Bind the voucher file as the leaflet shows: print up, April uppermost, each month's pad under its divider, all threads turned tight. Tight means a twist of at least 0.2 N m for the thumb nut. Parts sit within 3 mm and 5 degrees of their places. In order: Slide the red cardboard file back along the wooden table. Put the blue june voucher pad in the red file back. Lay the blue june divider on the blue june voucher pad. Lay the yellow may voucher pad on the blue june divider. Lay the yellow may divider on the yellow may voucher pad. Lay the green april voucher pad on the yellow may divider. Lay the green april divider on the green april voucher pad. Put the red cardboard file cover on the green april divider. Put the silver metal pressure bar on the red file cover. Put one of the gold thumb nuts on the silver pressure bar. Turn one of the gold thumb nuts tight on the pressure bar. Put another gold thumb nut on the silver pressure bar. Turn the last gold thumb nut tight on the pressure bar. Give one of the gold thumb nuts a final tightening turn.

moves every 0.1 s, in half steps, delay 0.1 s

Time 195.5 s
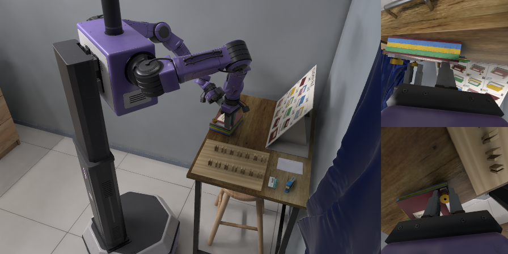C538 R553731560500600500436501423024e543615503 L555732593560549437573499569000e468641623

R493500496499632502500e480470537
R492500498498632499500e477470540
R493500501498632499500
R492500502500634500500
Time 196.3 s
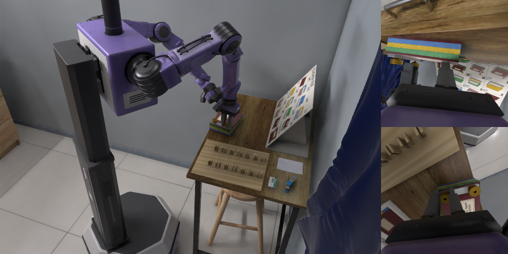C538 R550731560500600500423500564024e535605517 L555732593560549437573499569000e468641623

R500500509500632500500e470490540
R502500510500632500500e468492539
R503500511500632500500e470494536
R505500512500632500500e467496537
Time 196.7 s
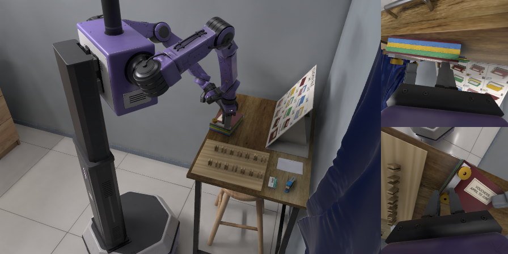C538 R549731561500600500486500599024e529603525 L555732593560549437573499569000e468641623

R506500510498632499500e468498535
R509500509498632499500
R510500507498632499500
R510500507498624499500
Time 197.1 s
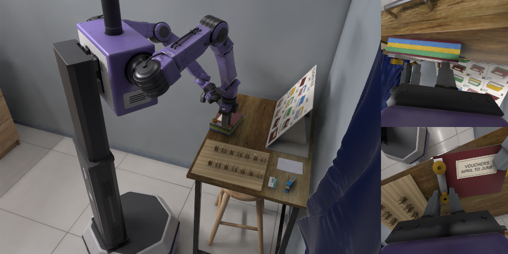C538 R549731563499600500549500587024e525603530 L555732593560549437573499569000e468641623

R509500505498590499500
hold
hold
hold
